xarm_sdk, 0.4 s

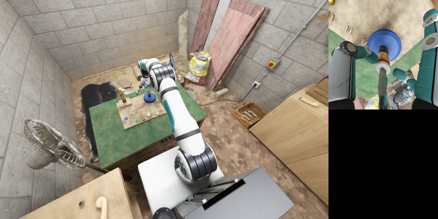R 765 -45 131, -2 -2 -100, 98 -22 -1, 41, tips 0 -29 132, 103 -33 137, 16 23 132, -17 23 132, -101 -33 139. Base. Camera 11 156 895, 53 -25 -81, -42 -91 0
arm.set_servo_cartesian([764.6, -44.7, 131.1, -179.2, 1.2, 77.4])
arm.set_gripper_position(220)
arm.move_thumb(0.0, -28.6, 132.4)
arm.move_index(102.6, -33.0, 137.4)
arm.move_middle(16.4, 23.0, 131.9)
arm.move_ring(-16.8, 23.1, 132.2)
arm.move_little(-101.4, -32.7, 138.5)
base.move(0.0, 0.0, 0.0)

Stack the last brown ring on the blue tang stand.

arm.set_servo_cartesian([761.9, -43.1, 190.8, -179.2, 1.2, 77.4])
arm.set_gripper_position(217)
arm.move_thumb(0.0, -27.6, 132.4)
arm.move_index(112.2, -36.9, 129.5)
arm.move_middle(16.7, 22.1, 131.9)
arm.move_ring(-17.0, 23.5, 132.2)
arm.move_little(-112.6, -36.3, 129.3)
